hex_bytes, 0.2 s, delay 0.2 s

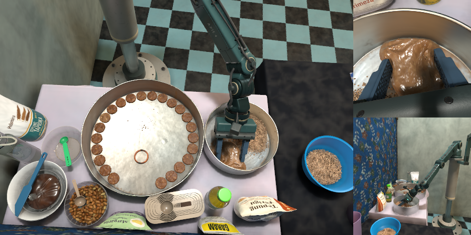R 177 743 173, -3 71 -70, -100 0 4, 62. Camera 1262, 2 93 38, 100 -2 0

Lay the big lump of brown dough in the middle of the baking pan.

80B80880D7FC7EE7FF9D8
